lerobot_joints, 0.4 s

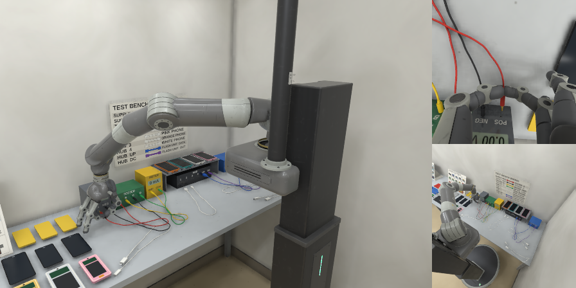R joints -61 82 -43 63 -108 -60 115, 599 433 39, 4 0 -100, -7 100 0, 0, tips 0 -11 158, 30 94 176, 0 8 161, -30 95 176. Torso joints 877. Base. Camera -559 854 721, 71 -64 -30, -67 -74 1
{"j1.pos": -61.4, "j2.pos": 82.0, "j3.pos": -43.1, "j4.pos": 63.4, "j5.pos": -107.7, "j6.pos": -60.5, "j7.pos": 114.8, "grip.pos": 0, "thumb_x.pos": 0.0, "thumb_y.pos": -11.2, "thumb_z.pos": 158.4, "index_x.pos": 30.3, "index_y.pos": 94.4, "index_z.pos": 176.3, "middle_x.pos": 0.0, "middle_y.pos": 7.8, "middle_z.pos": 160.6, "ring_x.pos": -30.3, "ring_y.pos": 94.9, "ring_z.pos": 176.1, "t1.pos": 877.3, "forward.pos": 0.0, "left.pos": 0.0, "turn_left.pos": 0.0}

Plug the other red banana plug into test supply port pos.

{"j1.pos": -59.2, "j2.pos": 83.8, "j3.pos": -43.1, "j4.pos": 59.5, "j5.pos": -107.6, "j6.pos": -61.1, "j7.pos": 115.3, "grip.pos": 0, "thumb_x.pos": 0.0, "thumb_y.pos": -6.2, "thumb_z.pos": 154.9, "index_x.pos": 30.3, "index_y.pos": 93.9, "index_z.pos": 176.2, "middle_x.pos": 0.0, "middle_y.pos": -0.7, "middle_z.pos": 155.6, "ring_x.pos": -30.3, "ring_y.pos": 94.4, "ring_z.pos": 176.1, "t1.pos": 877.3, "forward.pos": 0.1, "left.pos": 0.0, "turn_left.pos": 0.0}
